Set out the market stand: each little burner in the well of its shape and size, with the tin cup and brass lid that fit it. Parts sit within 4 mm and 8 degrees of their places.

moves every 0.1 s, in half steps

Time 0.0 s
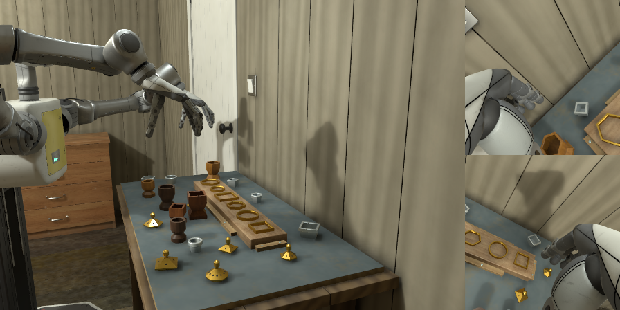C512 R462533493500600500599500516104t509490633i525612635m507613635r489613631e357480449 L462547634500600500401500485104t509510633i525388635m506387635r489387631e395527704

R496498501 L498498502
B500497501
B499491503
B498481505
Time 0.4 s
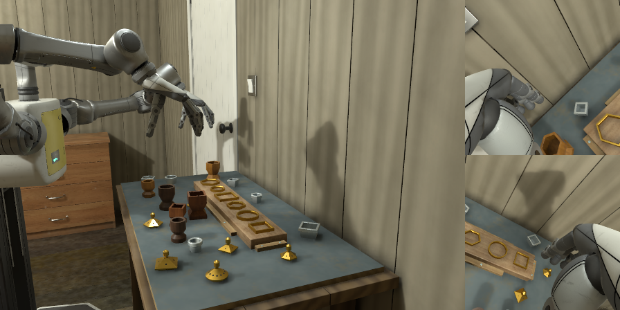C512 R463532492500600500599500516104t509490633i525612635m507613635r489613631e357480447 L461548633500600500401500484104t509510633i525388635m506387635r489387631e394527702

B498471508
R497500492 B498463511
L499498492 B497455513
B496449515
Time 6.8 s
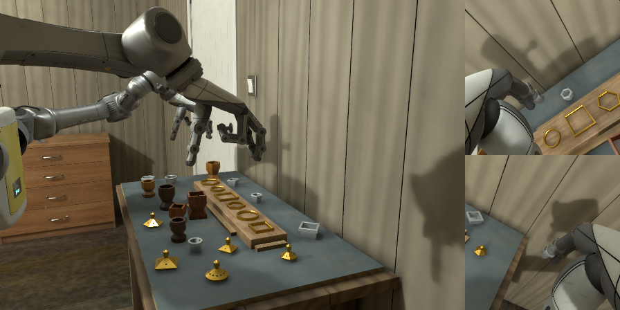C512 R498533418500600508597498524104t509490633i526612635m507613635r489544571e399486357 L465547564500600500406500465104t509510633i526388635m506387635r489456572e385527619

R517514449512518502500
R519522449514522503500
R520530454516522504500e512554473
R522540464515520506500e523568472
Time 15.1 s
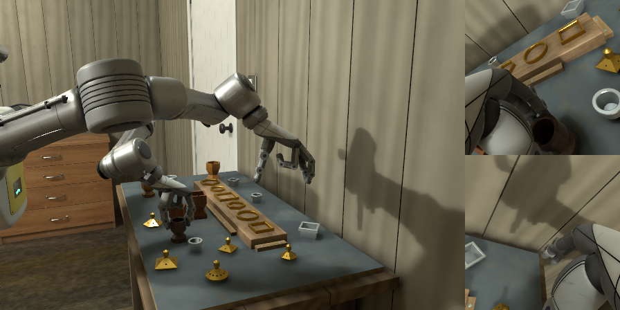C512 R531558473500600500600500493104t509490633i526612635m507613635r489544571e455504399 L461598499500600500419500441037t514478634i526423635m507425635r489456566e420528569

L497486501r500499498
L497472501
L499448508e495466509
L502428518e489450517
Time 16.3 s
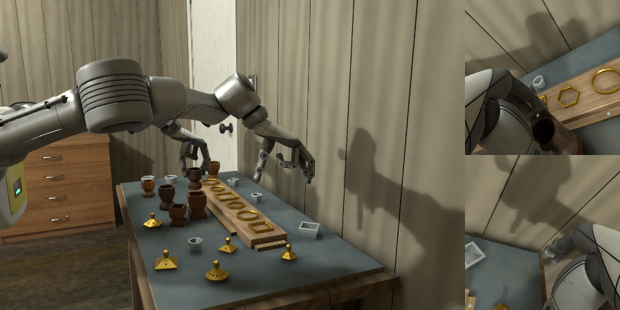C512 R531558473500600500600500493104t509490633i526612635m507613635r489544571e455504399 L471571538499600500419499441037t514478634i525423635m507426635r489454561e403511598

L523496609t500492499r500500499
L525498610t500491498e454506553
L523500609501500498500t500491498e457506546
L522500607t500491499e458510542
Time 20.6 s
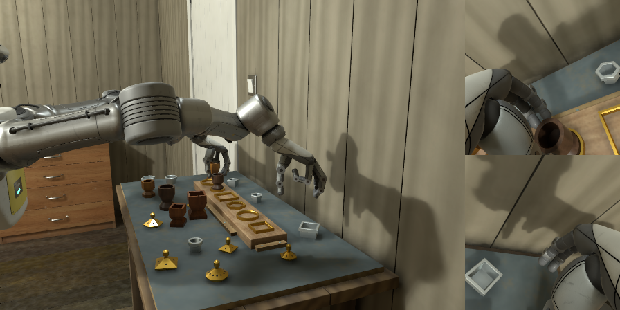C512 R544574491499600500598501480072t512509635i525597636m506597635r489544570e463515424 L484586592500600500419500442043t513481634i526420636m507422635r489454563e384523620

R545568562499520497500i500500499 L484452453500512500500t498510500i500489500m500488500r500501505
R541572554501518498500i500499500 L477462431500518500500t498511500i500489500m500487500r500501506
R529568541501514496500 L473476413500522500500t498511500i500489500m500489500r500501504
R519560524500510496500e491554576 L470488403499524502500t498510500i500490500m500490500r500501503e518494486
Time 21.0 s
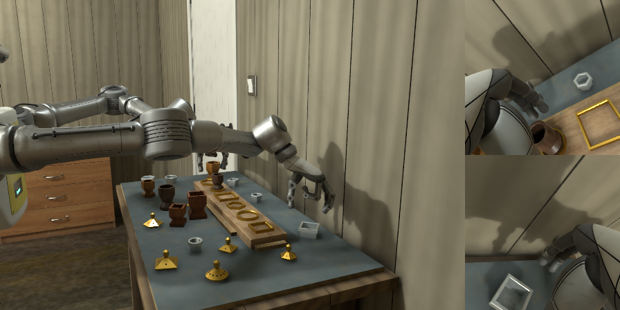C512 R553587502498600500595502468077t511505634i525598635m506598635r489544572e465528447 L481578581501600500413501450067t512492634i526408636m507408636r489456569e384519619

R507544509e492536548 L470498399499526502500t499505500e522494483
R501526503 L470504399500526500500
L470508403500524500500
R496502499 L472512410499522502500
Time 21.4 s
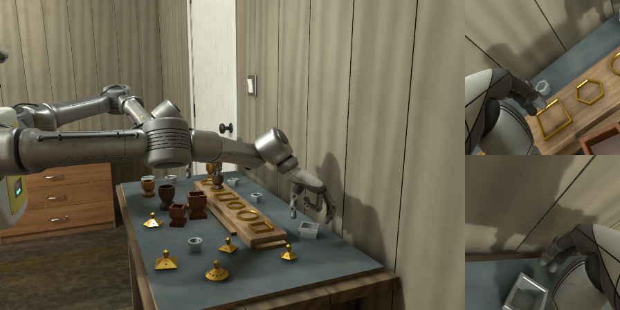C512 R555596504500600500594500465077t511505634i525597635m506598635r489544572e464533453 L474579557500600501405501470082t510499634i526400636m507400635r489457571e388519615

L477516425499516502500
L481520444498510499500
L489520468
L494518487
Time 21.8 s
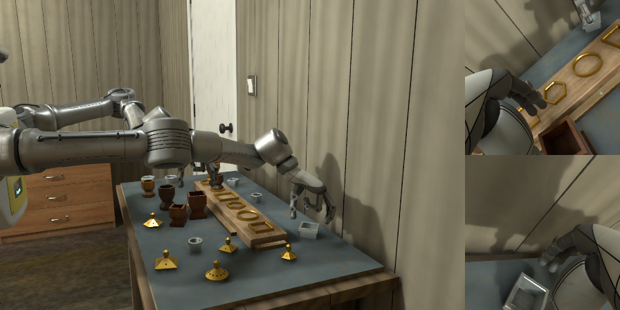C512 R555596505500600500594500465077t511505634i525597635m506598635r489544572e464533453 L470583544501600500402501478082t510499634i526400636m507400635r489457571e393522612

L497510497
Le504498495
hold
hold
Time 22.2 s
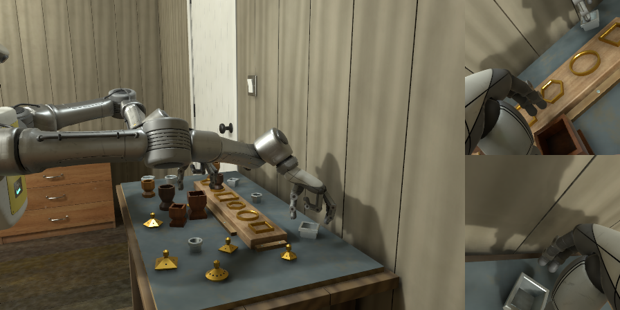C512 R555596505500600500594500465077t511505634i525597635m506598635r489544572e464533452 L470585544500600500402500478082t510499634i526400636m507400635r489457571e393522612

hold
L498498499500502500500
R497500497t500503500i500497500m500497500 L498502499t500499500i499502500m500503500
R497508497t501504500i500495500m500495500 L498510499500500500500t500498500i499504500m500505500
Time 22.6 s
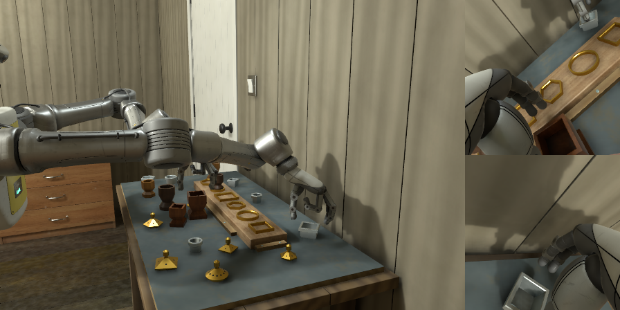C512 R555597504500600500594500465074t511506634i525596635m506596635r489544572e464533452 L470585544500600500402500479081t511498634i526401636m507402635r489457571e393522612

R497516497t501504500m500495500 L498518499t500498500m500505500
R496522499t501504500i500495500m500495500 L498522499t500498500i500503500m500505500
R496520499t501504500i500495500m500495500 L498522499t500498500i500503500m500505500
R494516498t501504500i500495500m500495500 L498520499t500498500i500503500m500505500
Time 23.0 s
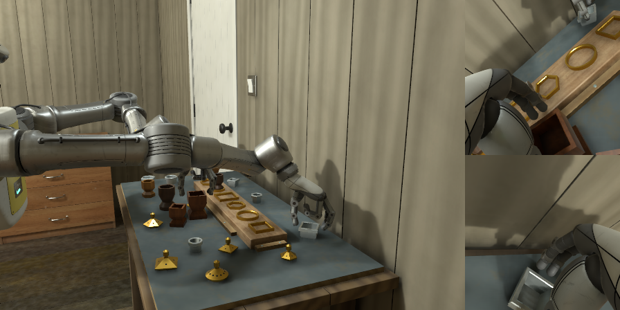C512 R555601504500600500594500465062t512511634i525589635m506589635r489544572e464536453 L470590544500600500402500478073t511496634i525405636m507408636r489457571e394526612

R495510496t501504500i500495500m500495500 L496518499t500497500i500503500m500505500
R497506497t501504500i500495500m500495500 L496516499i500504500m500505500
Rt501504500i500495500m500495500 L497510501t500497500i500504500m500505500
Rt501504500i500495500m501495500 L499506502t500497500i500504500m500505500
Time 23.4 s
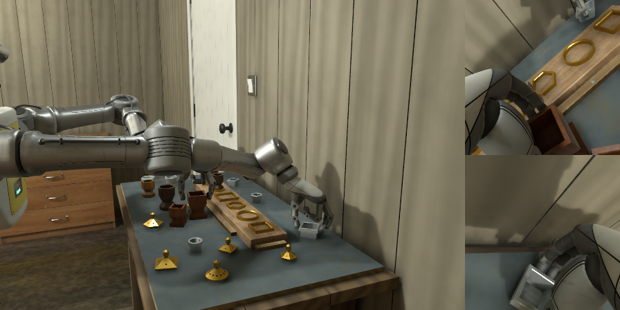C512 R555603504500600500594500465053t513515634i525584635m506584635r489544572e464537453 L470593544500600500402500478065t511493634i525409636m507414636r489457571e394528612

Rt501504500i500495500m501495500 Li500504500m500505500
Rt500501500i500499500m500499500 Lt501497500i500504500m500505500
Rt500506499i500499499m500498499r500500498 Lt501497500i500505500m500499500
Rt501510499i500497499m499497499r500500497 Lt501496500i500505500m500498500
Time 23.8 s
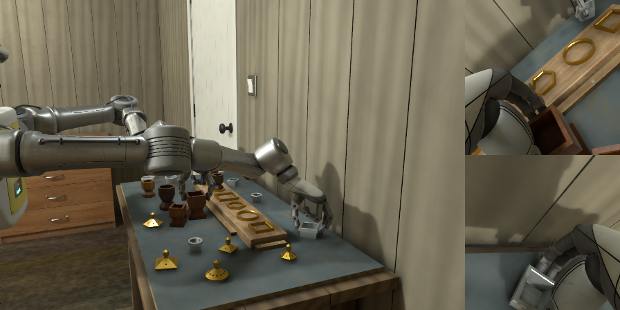C512 R555603504500600500594500465051t513515634i526582635m507582636r489544571e464537453 L470594544500600500402500478058t512490634i525415636m507418636r489457571e394529612

Rt501509499r500500497 Lt500501500i500505500
Rt501509499i500495500m500495499r500500497 Li500506500
Rt501509500r500500497 Lt500496499i500502499m500503499
Rt501509500r500500497 Lt501489499i500502499m500505499r500499497
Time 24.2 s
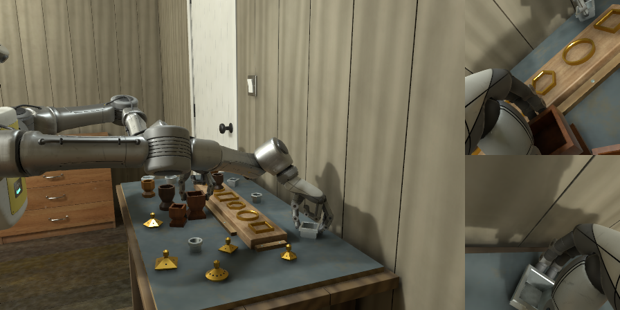C512 R555603504500600500594500465049t513517634i526582635m507582635r489544566e464537453 L470594544500600500402500478056t512490634i525418635m507418635r489457571e394529612

Rt501509499r500500497 Lt501488499m500505499r500500497
Lt501490499i500505499m500505499r500500497
Rt501509499r500501497 Lt500491500i500506500r500500497
Lt500491500r500500497
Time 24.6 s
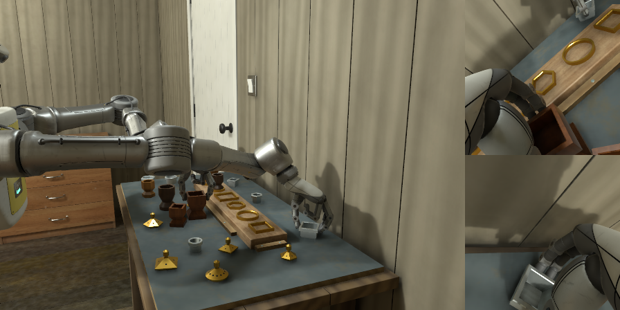C512 R555603504500600500594500465049t513517634i526582636m507582635r489544564e464537453 L470594544500600500402500478054t512488634i526418635m507418635r489456567e394529612

Lt500491500m500505499r500500497
R495498496t501509499r500501498 Lt501490499r500499497
hold
Lt501490499r500499497
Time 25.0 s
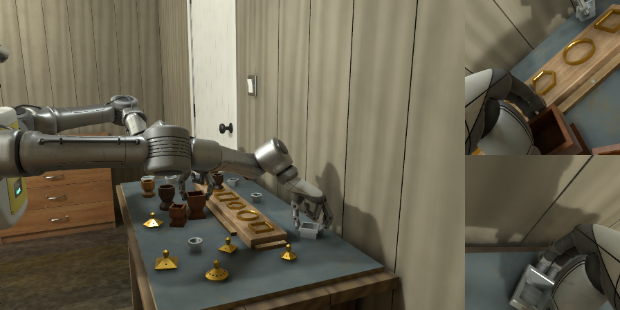C512 R555603504500600500594500465049t513517634i526582636m507582635r489546561e464537453 L470594544500600500402500478054t512489634i526418636m507419635r489455563e394529612

hold
hold
L496490499t501490500r500499499
L498478499
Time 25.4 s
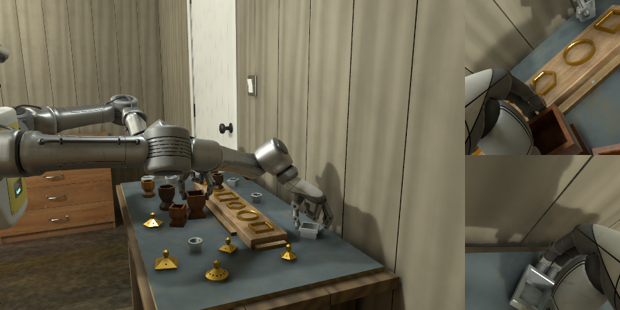C512 R555603504500600500594500465049t513517634i526582636m507582635r489546561e464537453 L470593544500600500402500478054t512489634i526418636m507419635r489454561e394528612

L503460503500498500500
L511446511500496500500e500464496
L526442527500494500500e497460497
L541448543500492500500
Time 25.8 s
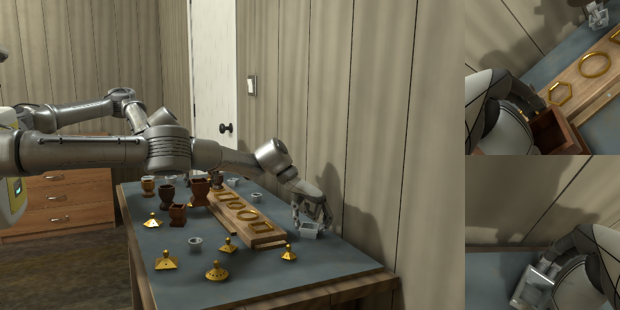C512 R555603504500600500594500465049t513517634i526582636m507582635r489546561e464537453 L474582549500600500403500475054t512489634i526418636m507419635r489454561e393521612

L555462559500490500500
L561474566500490500500
L561486566501490498500
L556494562501492498500e512504490
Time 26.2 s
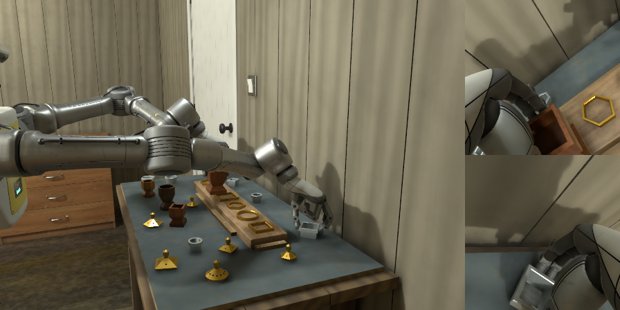C512 R555603504500600500594500465049t513517634i526582636m507582635r489546561e464537453 L488578563499600500405499468054t512489634i526418636m507419635r489454560e393519612

L545506549501494498500
L531512535501496498500
L516518519
L504516506
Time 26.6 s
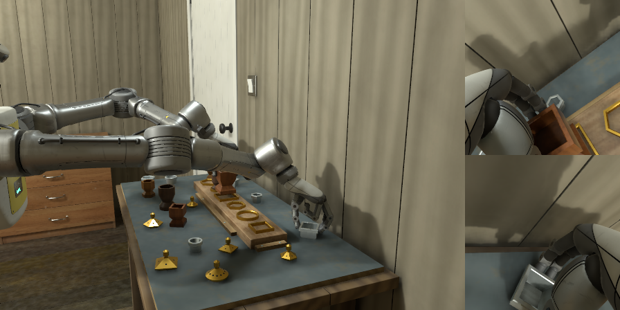C512 R555603504500600500594500465049t513517634i526582636m507582635r489546561e464537453 L494581569499600500406499466054t512489634i526418636m507419635r489454560e394521611

hold
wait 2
L498498499
hold
L498502499
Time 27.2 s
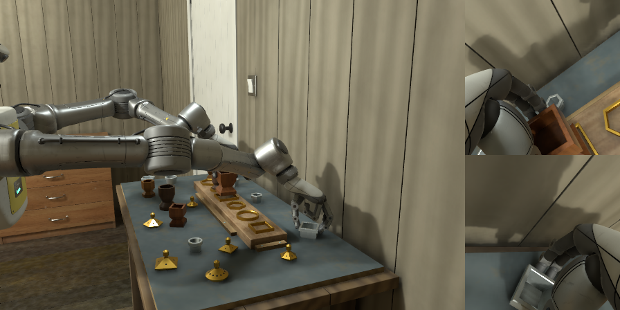C512 R555603504500600500594500465049t513517634i526582636m507582635r489546561e464537453 L494582570500600500406500466054t512489634i526418636m507419635r489454560e394522611

L500506500
L500508500
L498510499
L496510499
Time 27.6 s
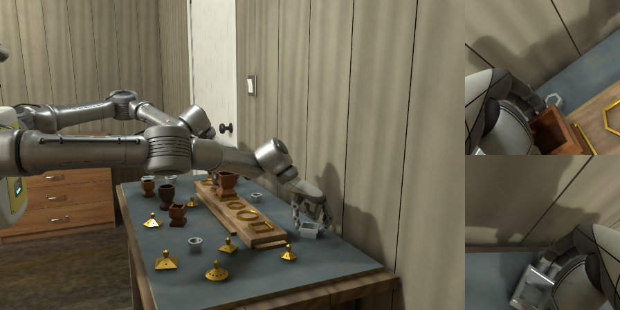C512 R555603504500600500594500465049t513517634i526582636m507582635r489546561e464537453 L494584570500600500406500466054t512489634i526418636m507419635r489454560e395524611

L498508499
Rt503509499i499495499r500501500 L498504499
Rt503509499 L498502499
Rt503509499
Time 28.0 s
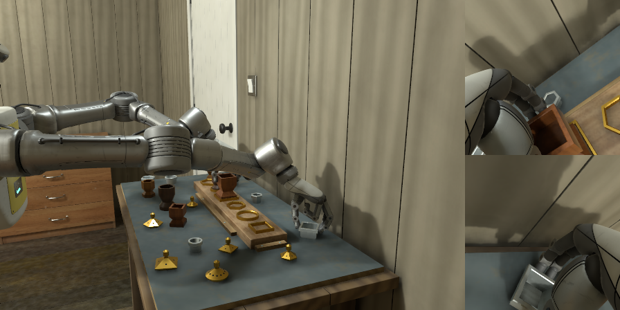C512 R555603504500600500594500465049t513517634i526581635m507582635r489546560e464537453 L494586570500600500406500466054t512489634i526418636m507419635r489454560e395525611

Rt503509499
Rt503509499
Rt503509499
Rt503509499 Lt502492500i499504499m500504499
Rt503509499m499495499 L496498499t501497500i500501500m500501500
R494494498t503509499 L496500499t500501500i500499500m500499500
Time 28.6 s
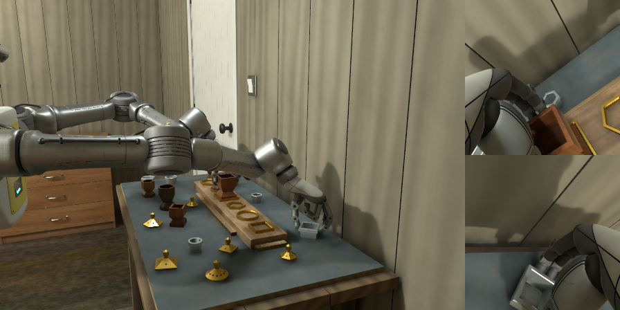C512 R555603504500600500594500465049t513517634i526581635m507582635r489547561e464537453 L494586570500600500406500466055t512489634i526418636m507418635r489454560e395525611

R494486498t503509500
R494474500t503509500 L498496499t500501500i500499500m500499500
R485456511t503510499m500496499 L498488499i500499500m500499500
R471440525500496500500t503510499 L496478499t500503500i500497500m500497500
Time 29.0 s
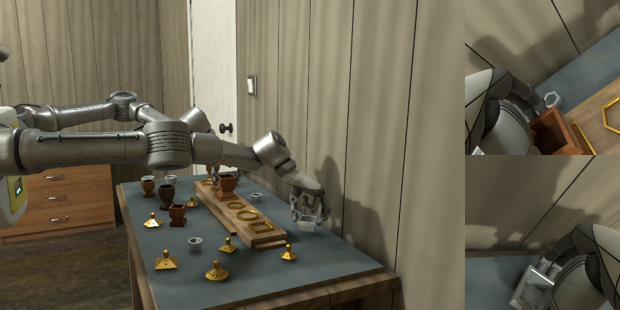C512 R553596506500600500594500466049t513516634i526581635m506582635r489547561e464534451 L494585570500600500406500466058t512491634i526417636m507417635r489454560e395525611

R453438544500486500500t503510499 L489462502t499506500i500492500m500491500r500501503
R437446559500480500500t503509499e498460499 L476450506500504500500t499508500i500487500m500488500r500501506e484470509
R428454571500476500500t503509499e495462507 L454454515500512500500t499504500r500501506e465468525
R427460573499474502500t503509499e494472515 L433466524500518500500t500501500m500495500r500501506
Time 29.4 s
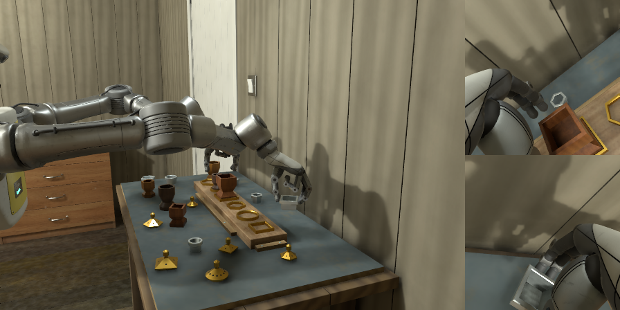C512 R542587517501600500598499478049t513516634i526581635m506582635r489547561e464524449 L489577571500600500405500470076t511498634i526405636m507405635r489455566e390519614

R426464577501472503500t503509499e495478519 L415482532500524500500t500498500r500501505
R425468579501472503500t503509499e492482521 L406496535499528502500t501497500
R424468576500472500500t503509499e493484525 L403504536499530502500
R425468574500474500500t503510499e491482531 L404510534499532502500i500501500
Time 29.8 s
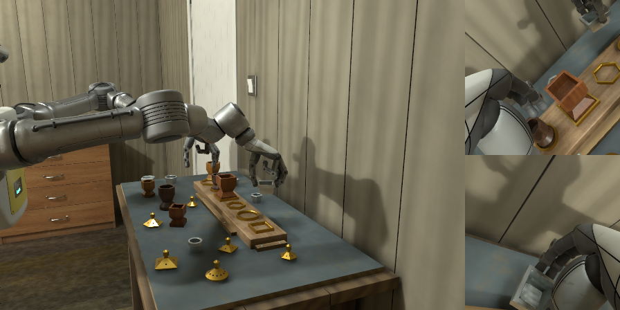C512 R526580534501600500600499499049t513516634i526581635m506582635r489547561e463518452 L470575579501600500401501489075t511495634i526403636m507404635r489456571e370516626

R427468573502474501500t503510499 L404516532499532502500
R427468573501472503500t503509499 L404518532499532502500
R427468573499472502500t503509499 L404518534499532502500
R427468573500474500500t503509499e484484543 L404518534499530502500
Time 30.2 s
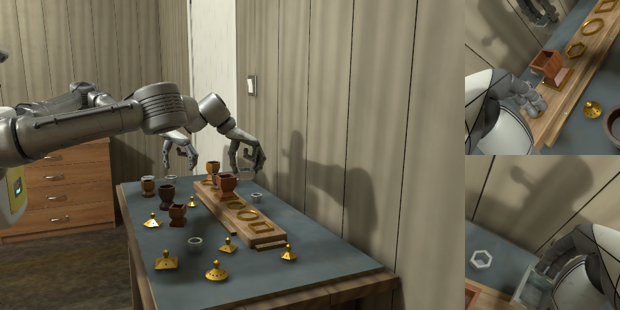C512 R508572553500600499598500522049t513516634i526581635m506582635r489547561e460514459 L447579587501600500401501516075t511495634i526404636m507404635r489456571e348515634

R428472571502476501500t503509499e483486545 L404518532499530502500
R434478567502480501500t503509499e482494547 L404520532499532502500
R446496552502486501500t503509499e486506542 L407518531499530502500
R460512538t503510499e489514534 L414518529499524502500
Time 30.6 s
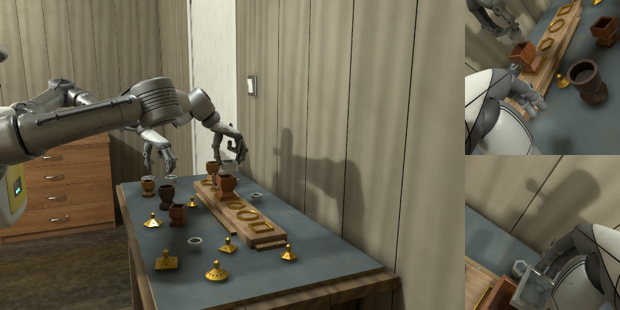C512 R495570567500600500594500534049t513517634i526581635m506582635r489547561e457512468 L427583595501600500407501537075t511495634i526404636m507404635r489456571e326512635

R478520519t503510499e493516523 L429522524499516502500
R492518503500498500500t503509500 L447526516501510503500
R499512497t503509500 L469524508
R499504497502500501500t503510499 L487518501
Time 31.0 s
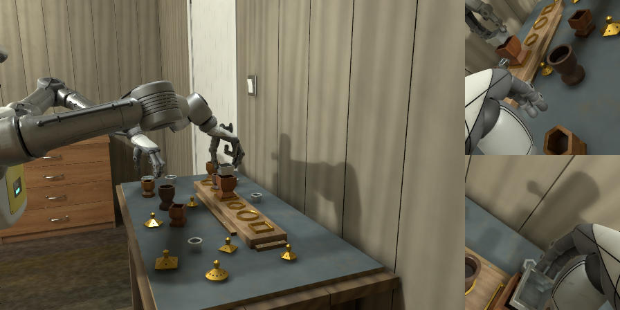C512 R493573569500600500594500535049t513516634i526581635m506582635r489547561e456514470 L418588598500600500410500543074t511495634i526404636m507404635r489456571e315511634

R499498497t503510499 L496510499
Rt503510499
Rt503509499 L499498497500500500500
hold
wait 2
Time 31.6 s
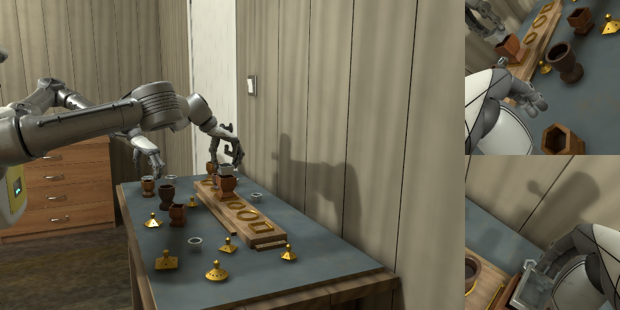C512 R493573569500600500594500535049t513517634i526581635m506582635r489547561e456514470 L417589598500600500410500543074t511495634i526404636m507404635r489456571e315511634

R501498496
R502498494 L500498496
hold
R499498497
hold
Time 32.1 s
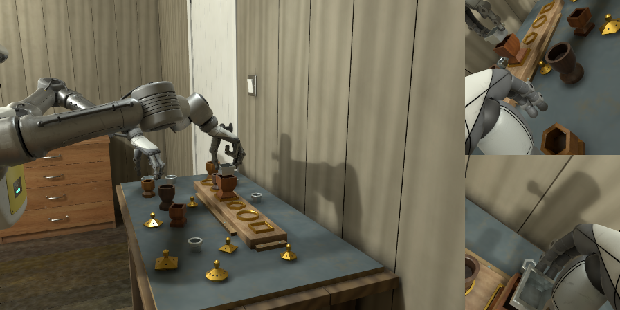C512 R494573569500600500594500535049t513517634i526581635m506582635r489547561e456514470 L418589598500600500410500543074t511495634i526404636m507404635r489456571e315512634

hold
R499502497 L499506497t500497500i500502500m500504500
R499506497500498500500 L499512497t501496500i500503500m500505500
R499512497 L499514497t501496500i500503500m500505500
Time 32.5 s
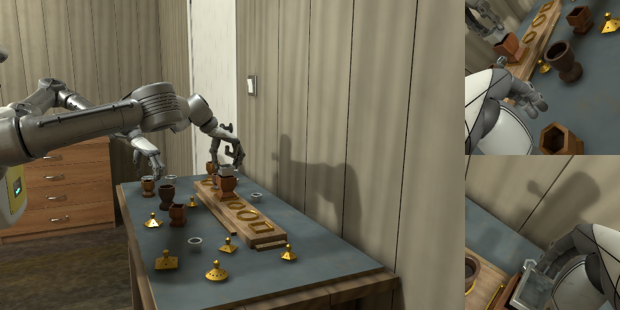C512 R494574569500600500594500535049t513517634i526581635m506582635r489547561e456515470 L418590598500600500410500543072t511493634i526405636m507406635r489456571e316512634

R499516497 L500516496t501496500i500503500m500505500
R499518497 L498518495t501496500i500503500m500505500
R500518496 L497518497t501496500i500504500m500505500
R500514496 L499516497t501496500i500504500m500505500
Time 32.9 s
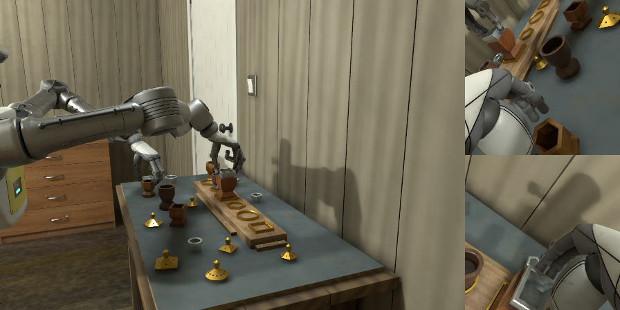C512 R494579569500600500593500536049t513516634i526581635m506582635r489547561e457518470 L417595598500600500410500543060t512488634i526410636m507413635r489456571e317514635

R497510497 L499514497t501496500i500504500m500505500
R497508497 L499510497t501496500i500505500m500505500
R499504497 L499506497t501496500i500505500m500505500
L499504497t501496500i500506500m500505500
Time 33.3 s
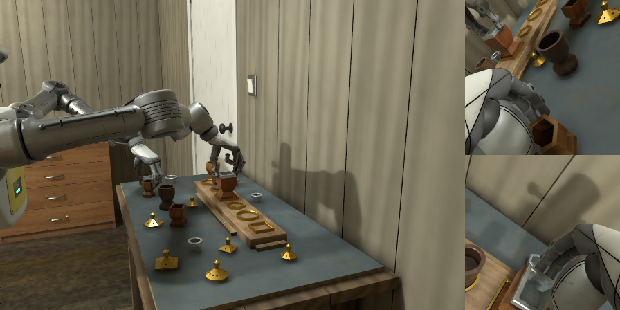C512 R494581569500600500593500536049t513516634i526581635m506582635r489547561e457519470 L418598598500600500410500543049t513483634i526416636m507420635r489456571e317515635

L499504497t501496500i500506500m500505500
Lt501496500i500506500m500505500
Lt500501500i500507500m500501500
Li500507500
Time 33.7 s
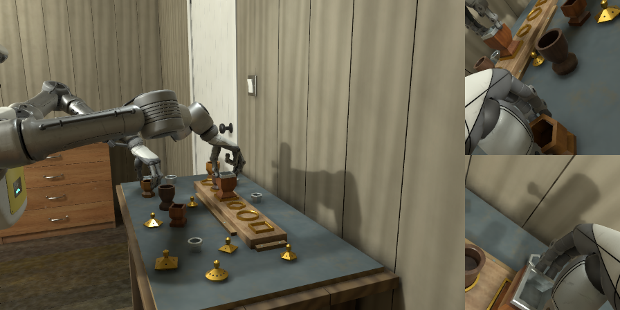C512 R494581569500600500593500536049t513516634i526581635m506582635r489547561e457519470 L418598598500600500410500543042t513481634i526423636m507423636r489456571e318515635

Lt500497500i499502499m500502499
Lt501490499i499502499m500504499r500500499
Lt501487499i499502499m500505499r500500497
Lt501490499i500504499
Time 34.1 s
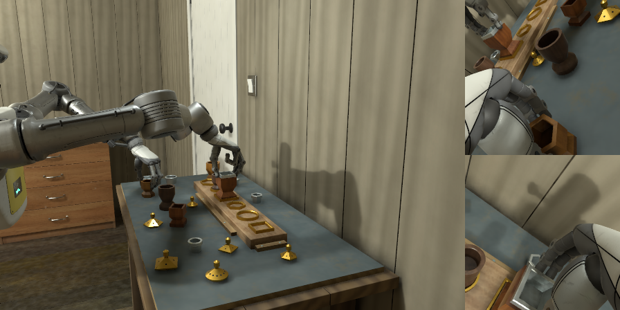C512 R494581569500600500593500536049t513516634i526581635m506582635r489547561e457519470 L418598598500600500410500543040t513481634i526424636m507424635r489456570e318515635

Lt501490499i500505499m500505499r500500497
Lt501491498r500500497
Lt501491498r500500497
Rt502507500i500497500m500497500
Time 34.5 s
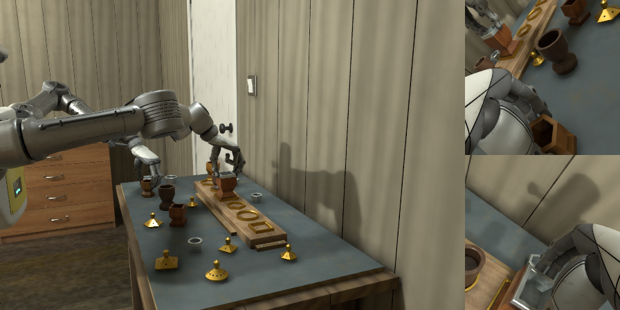C512 R494581569500600500593500536049t513516634i526581635m506582635r489547561e457519470 L418598598500600500410500543040t514480634i526424635m507424636r489456566e318515635

R499500497t501502500i500499500m500499500 Lt501490499r500499497
Rt500499500i500501500m500501500
hold
R498498495t500499500i500501500m500501500 L499496497t501491499m499506498r500499498
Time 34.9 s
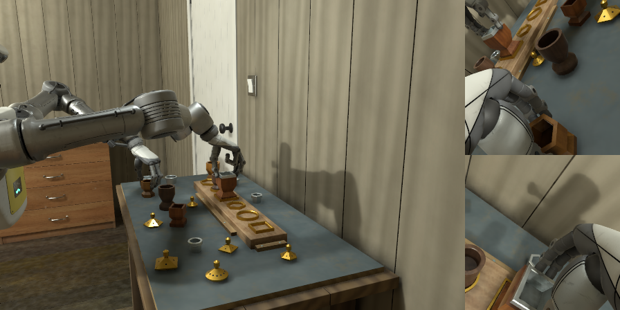C512 R494581569500600500593500536052t513515634i526583635m507583636r489547561e457519470 L418598598500600500410500543040t514480634i526424635m507424636r489455563e318515635

R498488495t500499500i500501500m500501500 L499486497
R498476495t500497500i500503500m500503500 L500472496
R494464483500498500500t499494500i500507500m500508500r500499503e500476489 L511450489500498500500t501490499r500499499
R487460465500494500500t499493500i500509500m500509500r500499506 L524432481500496500500
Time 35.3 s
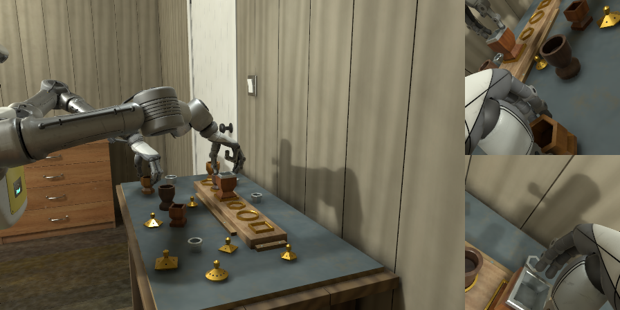C512 R494578568500600500593500536056t512513634i526585635m507585636r489547561e457516468 L418595598500600500410500543040t513480634i526424635m507424635r489454561e317513635

R480468439500486500500t499496500r500499506 L547426466500490500500e542484501
R474484417500476500500r500499506 L568430455500484500500e570488503
R474500411500468500500r500498505 L582440448500480500500
R474508415499464502500 L585450445500476500500
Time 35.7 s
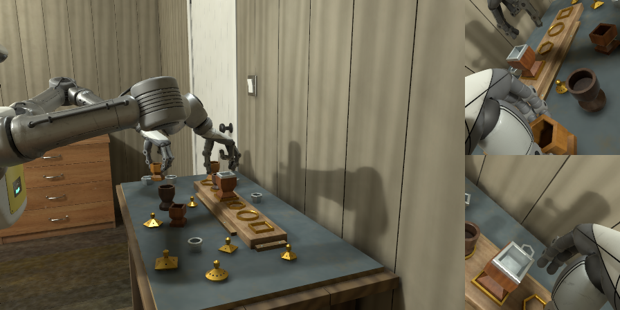C512 R489573555501600500588499548069t512508634i526593635m507593636r489545568e462512449 L430580591499600500406500534040t513480634i526424635m507424635r489453560e330511635

R473512419499462502500 L585458445501476498500
R472512421499462502500r500500501 L587460445501476498500
R473512419499462502500e499502408 L588462443501476498500
R473512419499462502500 L588464442501476498500e613494466
